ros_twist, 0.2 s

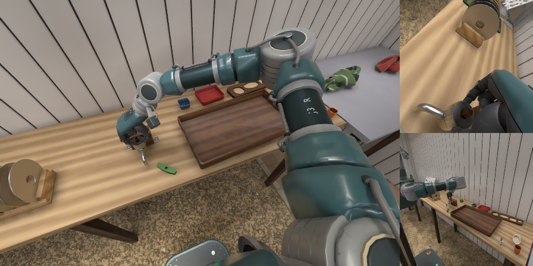R 512 57 107, 2 -1 -100, 9 100 -1, 23, tips 16 20 125, 15 70 125, 6 45 63, -10 43 56, -22 42 51. Base. Head -21 52. Camera 124 -31 580, 57 -22 -79, -36 -93 0

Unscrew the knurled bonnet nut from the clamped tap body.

twist: {linear: {x: -0.002, y: -0.003, z: 0.000}, angular: {x: -0.01, y: 0.03, z: 1.56}}
gripper: {position: 0.008}
thumb: {thumb_x: 0.000, thumb_y: 0.000, thumb_z: 0.000}
index: {index_x: 0.000, index_y: 0.000, index_z: 0.000}
middle: {middle_x: 0.000, middle_y: 0.000, middle_z: 0.000}
ring: {ring_x: 0.000, ring_y: 0.000, ring_z: 0.000}
little: {little_x: 0.000, little_y: 0.000, little_z: 0.000}
cmd_vel: {linear: {x: 0.000, y: 0.000}, angular: {z: 0.00}}
head: {pan: 0.00, tilt: 0.00}
